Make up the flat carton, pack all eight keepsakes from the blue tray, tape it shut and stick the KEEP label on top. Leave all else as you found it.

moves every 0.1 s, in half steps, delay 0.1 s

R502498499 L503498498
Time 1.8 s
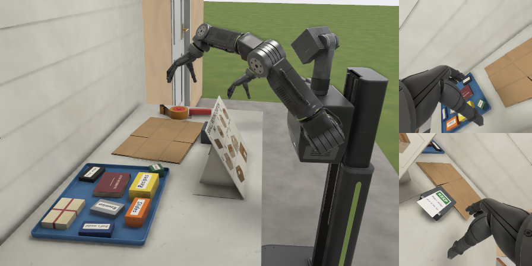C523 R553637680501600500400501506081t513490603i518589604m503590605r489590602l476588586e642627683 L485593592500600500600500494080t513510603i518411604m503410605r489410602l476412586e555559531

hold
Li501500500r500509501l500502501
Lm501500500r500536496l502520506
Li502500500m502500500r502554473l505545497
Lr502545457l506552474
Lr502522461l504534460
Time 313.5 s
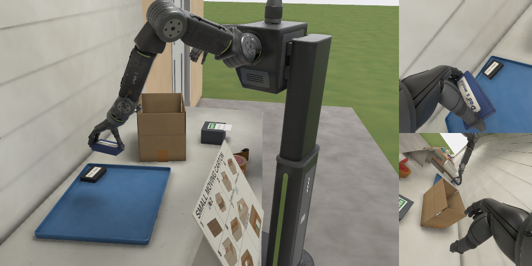C523 R501600713468593480454467418070t513498604i517580605m504581605r490582602l477582589e592561714 L423634536499600499592500460080t513518600i518409602m504409605r490409602l476414587e478525512

L519450649502538499500
L517450650502536499500t495477504
L519450649503536500500
L523454648503536500500
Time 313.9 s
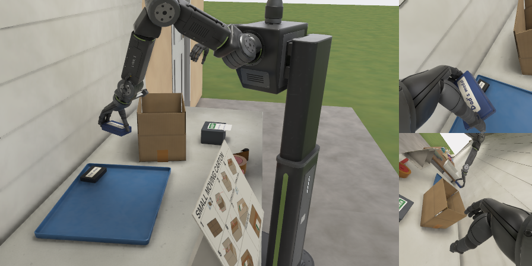C523 R501600713468593480454467418070t513498604i517580605m504581605r490582602l477582589e592561714 L426627561500600499581500442080t513518600i518409602m504409605r490409602l476414587e474517527

L533462649503538500500
L544474646501538502500t496477505i499521504m500519502
L553484645500540500500e488494583
L559492643500540500500e485508565
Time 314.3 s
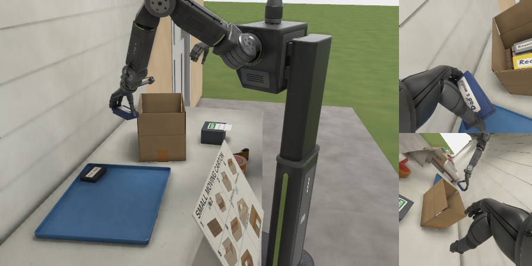C523 R501600713468593481454467418070t513498604i517580605m504581605r490582602l477582589e592561714 L432622585499600499567500426080t514518600i518409602m504409605r490410602l476414587e472514542

L558496638503540500500r500512503e480522544
L544496602504530499500e483524524
L524494557504518499500e489518508
Le493510497
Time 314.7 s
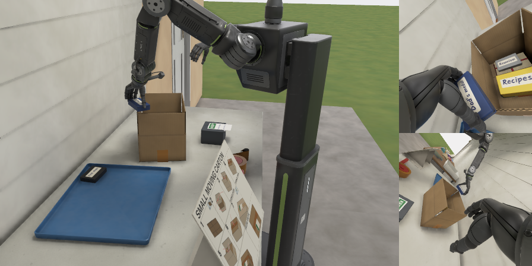C523 R501600713468593480454467418070t513498604i517580605m504581605r490582602l477582589e592562714 L440622606500600499550500414080t514519600i518410603m503410606r489411602l476414587e470516549

hold
hold
hold
hold
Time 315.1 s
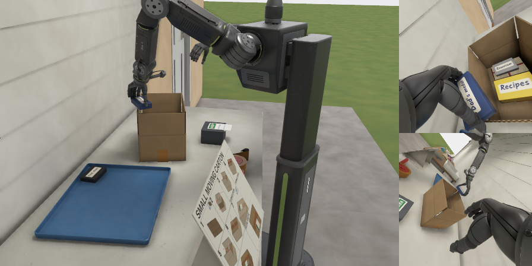C523 R501600713468593480454467418070t513498604i517580605m504581605r490582602l477582589e592561714 L441621608500600501549501413080t514519600i518410603m503410606r489411603l476414587e470517548

hold
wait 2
L501498494
hold
hold
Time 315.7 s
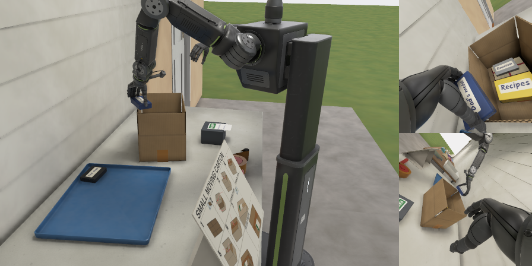C523 R501600713468593480454467418070t513498604i517580605m504581605r490582602l477582589e592561714 L440621608500600501549501413080t514519600i518410603m503410606r489411603l476414587e470517547

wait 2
L500496497
L494490492
L487482482500496500500
L476470470500494500500
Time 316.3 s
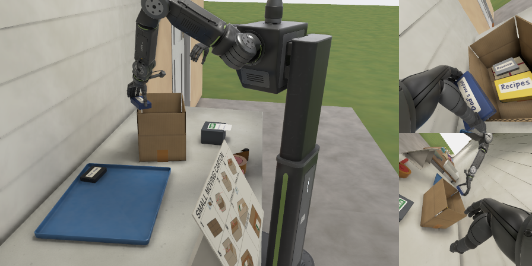C523 R501600713468593480454467418070t513498604i517580605m504581605r490582602l477582589e592561714 L440620607500600501549501413080t514519600i518410603m503410606r489411603l476414587e470516546

L468458456500490500500
L461448442500488500500
L457440427500486500500
L457436410500484500500i500519504r501510502
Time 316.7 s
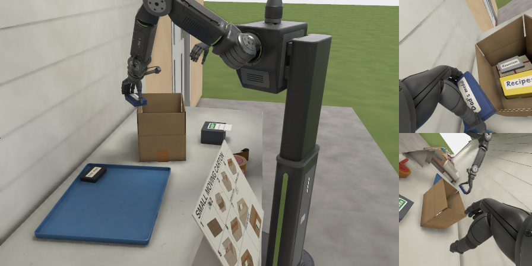C523 R501600713468593480454466418070t513498604i517580605m504581605r490582602l477582589e592561714 L434614600500600501554501416080t514519600i518410603m503410606r489411603l476414587e474512538

L461434395500482500500e542480415
L469442382500480500500e548488406
L486460385498480501500e547498407
L503484409497486500500e535510423
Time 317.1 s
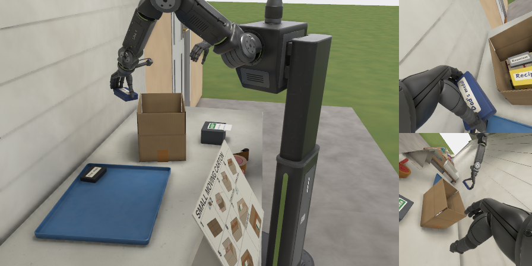C523 R501600713468593480454466418070t513498604i517580605m504581605r490582602l477582589e592561714 L428604583500600502562501421080t514519600i518410603m503410606r489411603l476414587e482510523

L515504445e519520442
L518512477e506530456
L518514494499502498500e498546450
L518514504e496578429
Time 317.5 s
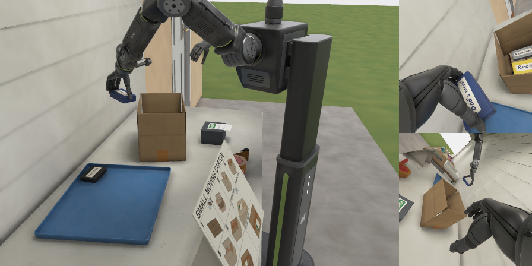C523 R501600713468593480454467418070t513498604i517580605m504581605r490582602l477582589e591562714 L430604574500600501565500424080t514519600i518410603m503410606r489411603l476414587e485514513

L517514510500504500500e494618410
L517514517500506503500e493654409
L514512519500506503500e492676424
L511508512e499692441
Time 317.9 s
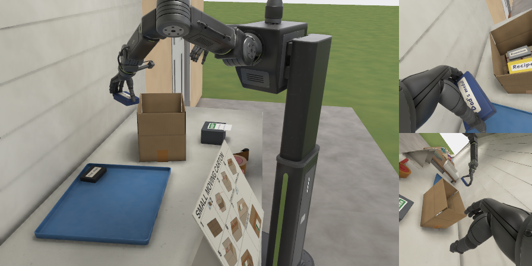C523 R501600713468593480454467418070t513498604i517580605m504581605r490582602l477582589e592562714 L432607576500600500563500422080t514519600i518410603m503410606r490411603l476414587e484536499

L508506511
L510506517500504500500
L515508521500508500500
L518506529500510500500
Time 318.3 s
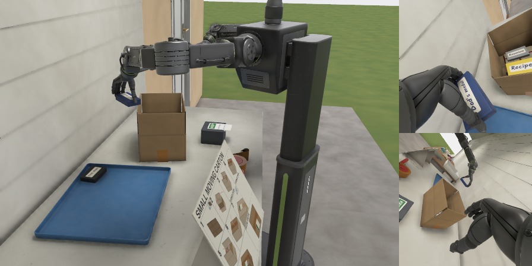C523 R501600713468593480454467418070t513498604i517580605m504581605r490582602l477582589e591562714 L433608578500600500562500421080t514519600i518410603m503410606r490411603l476414587e483550496

L520506535500510500500
L523508545500512500500
L526508560500516500500
L534506581502522499500
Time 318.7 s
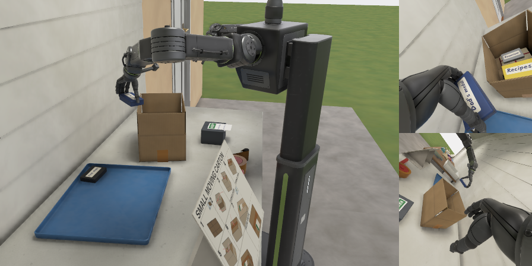C523 R501600713468593480454467418070t513498604i517580605m504581605r490582602l477582589e592562714 L436610585500600500557500418080t514519600i518410603m503410606r490411603l476414587e479541502

L543500607502530499500
L553490635502538499500
L558476653503542500500
L561464656503542500500
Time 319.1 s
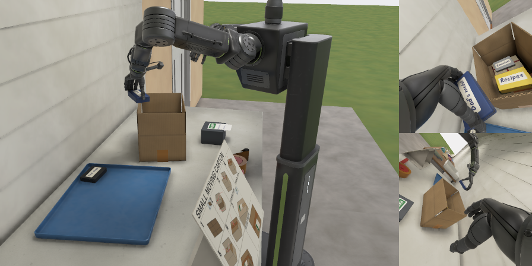C523 R501600713468593481454467418070t513498604i517580605m504581605r490582602l477582589e592562714 L442610602500600499542499409080t514519600i518410603m503410606r490411603l476414587e470529521

L560452649503538500500
L556444632502534499500
L551442616502528499500
L545442596502524499500
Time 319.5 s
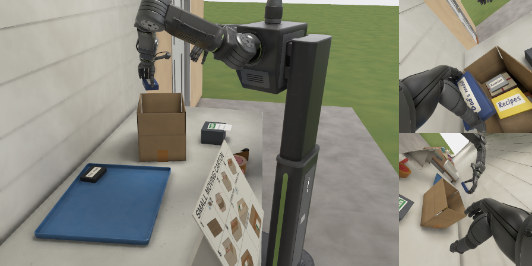C523 R501600713468593480454467418070t513498604i517580605m504581605r490582602l477582589e592562714 L450604624500600499524499403080t514519600i518410603m503410606r490411603l476414587e467525536

L537444579503518500500
L529450561503514500500
L522462544
L514474527
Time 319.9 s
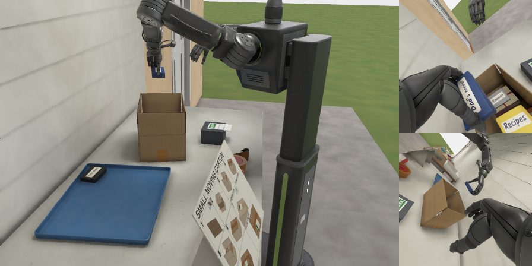C523 R501600713468593480454467418070t513498604i517580605m504581605r490582602l477582589e592562714 L457594640500600499511499401080t514519600i518410603m503410606r490411603l476414587e467523548

L508486511500502500500
hold
hold
hold
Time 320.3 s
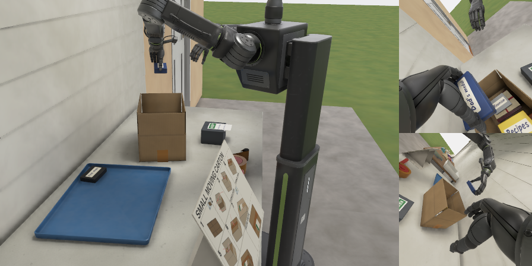C523 R501600713468593480454467418070t513498604i517580605m504581605r490582602l477582589e592562714 L458592643500600499510499401080t514519600i518410603m503410606r490411603l476414587e467522550

L501504477
L499512451501496502500
L498522412501494502500
L498532381500492500500
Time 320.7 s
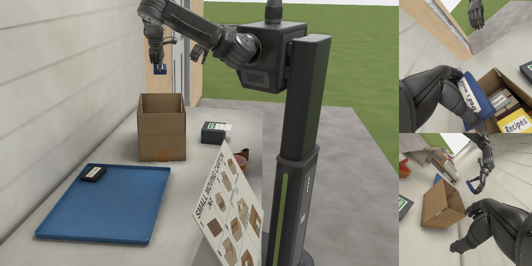C523 R501600713468593480454466418070t513498604i517580605m504581605r490582602l477582589e592562714 L458594637500600500512500401080t514519600i518410603m503410606r490411603l476414587e467522544

L498538361502490499500
L498542354500490500500
L498542351500490500500
L498544351499490498500
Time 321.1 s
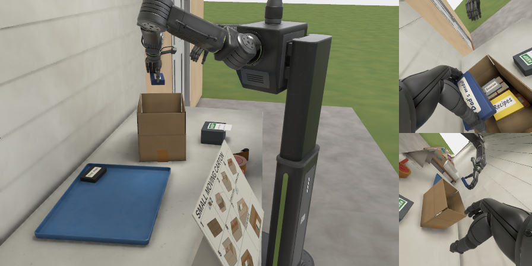C523 R501600713468593480454466418070t513498604i517580605m504581605r490582602l477582589e592562714 L457600613499600501517501402080t514519600i518410603m503410606r490411603l476414587e471527522

L498544351499490498500
L500544352497490500500
L502542363497492500500e596740369
L505540373499492498500e612758409
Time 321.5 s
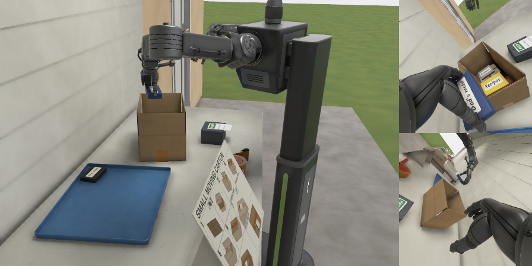C523 R501600713468593480454466418070t513498604i517580605m504581605r490582602l477582589e592562714 L456607589499600501523502403080t514519600i518410603m503410606r490411603l476414587e483554495

L502540373499492498500e626724446
L500544360497490500500e637672471
L501542398e601608486
L504538465
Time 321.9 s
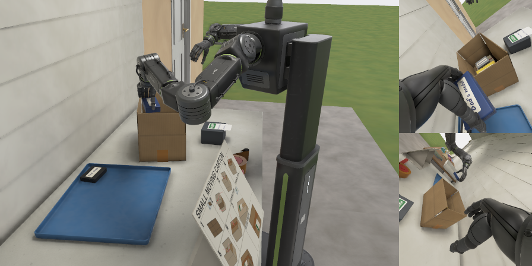C523 R501600713468593480454466418070t513498604i517580605m504581605r490582602l477582589e591562714 L456614569500600503528503404080t514519600i518410603m503410606r490411603l476414587e504588488

L504526544494502499500
L504516598497506500500
L505510620497508500500e378396536
L506506607i500520504m501517501e399444551
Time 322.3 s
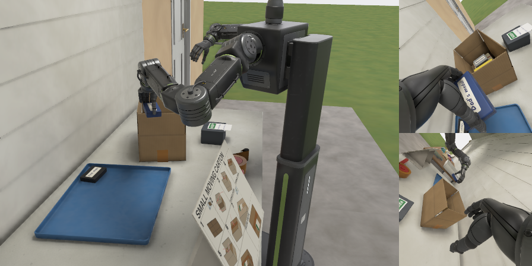C523 R501600713468593480454467418070t513498604i517580605m504581605r490582602l477582589e591562714 L456618581500600501525500403080t514519600i518410603m503410606r490411603l476414587e493580492

L504502591500504500500e432524566
L504500588503504500500e456588583
L507500609503508500500e452604611
L509502632501510502500e439578630
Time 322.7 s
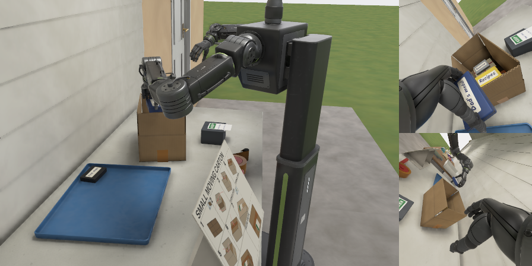C523 R501600713468593481454467418070t513498604i517580605m504581605r490582602l477582589e592561714 L457619596500600500523500403080t514519600i518410603m504410606r490411603l476414587e483588504

L507502650501510502500e431550641
L508502655501510502500e433520642
L508502655501510502500e439502640
L508500652501510502500e451500644
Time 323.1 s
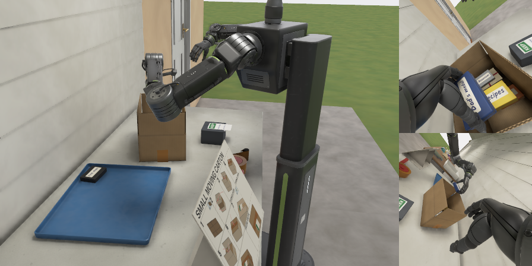C523 R501600713468593480454467418070t513498604i517580605m504581605r490582602l477582589e592561714 L457620622501600500517500401080t514519600i518410603m504410606r490411603l476414587e472594527

L508500647501510502500e466504645
L507502640501510502500
L507502616503508500500
L506502587504506502500
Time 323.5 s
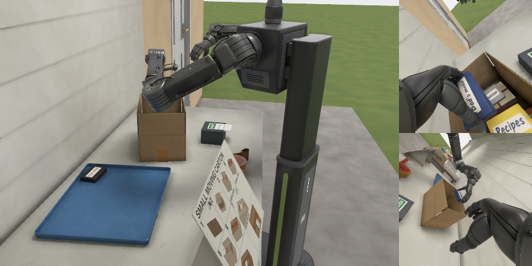C523 R501600713468593480454467418070t513498604i517580605m504581605r490582602l477582589e592562714 L458620645500600499511499401080t514519600i518410603m504410606r490411603l476414587e468595550

L505500548
L502498520
hold
hold
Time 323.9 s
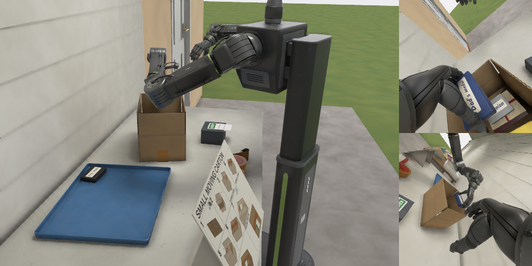C523 R501600713468593480454466418070t513498604i517580605m504581605r490582602l477582589e592562714 L459620652500600501510501400080t514519600i518410603m504410606r490411603l476414587e468595556

hold
hold
L500522497
L502548496
L502582496
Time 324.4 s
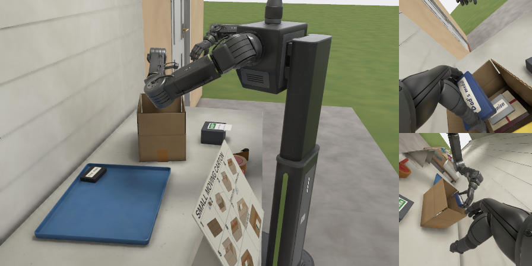C523 R501600713468593480454466418070t513498604i517580605m504581605r490582602l477582589e592562714 L458622652499600501510501401080t514519600i518410603m504410606r490411603l476414587e469596556

L502604496500500500500
L502620496
L502626496
L502626496
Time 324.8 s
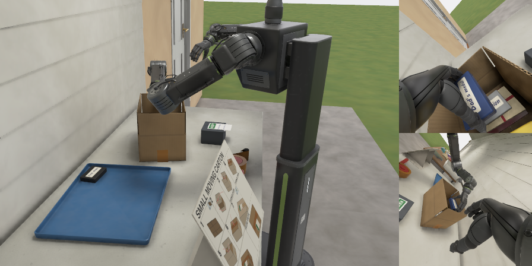C523 R501600713468593480454467418070t513498604i517580605m504581605r490582602l477582589e592562714 L458639652500600500510500400080t514519600i518410603m504410606r490411603l476414587e473603555

L504622495
L502602496
L502578496
L503556498
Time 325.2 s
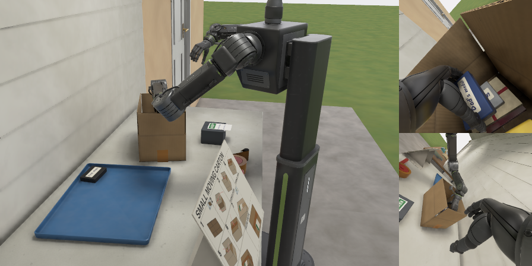C523 R501600713468593480454467418070t513498604i517580605m504581605r490582602l477582589e592562714 L459659651500600500510500400080t514519600i518410603m504410606r490411603l476414587e478609556

L502538496
L502524496
hold
Lt496475505i500521503
